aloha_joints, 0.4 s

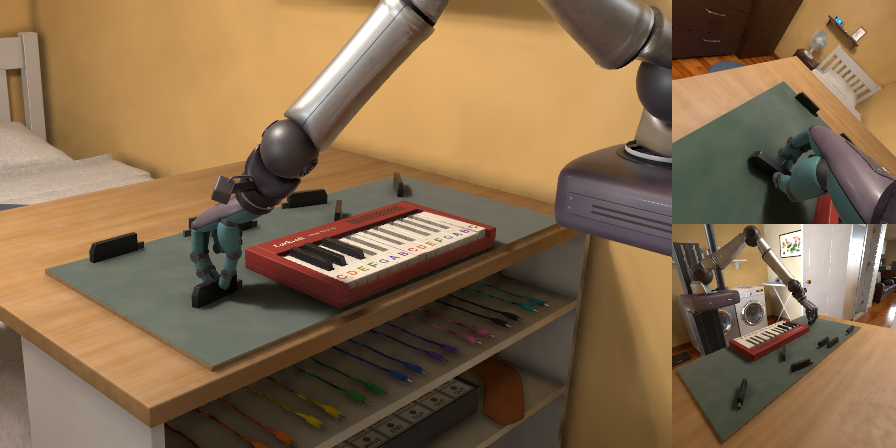R joints -56 60 -10 82 -58 18 95, 508 433 39, 0 0 -100, 98 18 0, 7, tips 15 36 124, 24 58 125, 6 58 125, -10 40 64, -21 40 58. Torso joints 727. Base. Camera -355 1107 496, 65 -69 -32, -72 -69 3
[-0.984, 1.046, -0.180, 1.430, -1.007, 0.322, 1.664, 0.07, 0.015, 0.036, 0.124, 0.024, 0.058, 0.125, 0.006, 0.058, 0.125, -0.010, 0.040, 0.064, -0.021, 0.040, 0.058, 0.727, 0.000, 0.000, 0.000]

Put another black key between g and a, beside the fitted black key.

[-0.961, 0.992, -0.145, 1.447, -0.988, 0.355, 1.611, 0.00, 0.016, 0.049, 0.120, 0.023, 0.053, 0.123, 0.006, 0.052, 0.122, -0.010, 0.040, 0.059, -0.021, 0.040, 0.055, 0.727, 0.000, 0.000, 0.000]
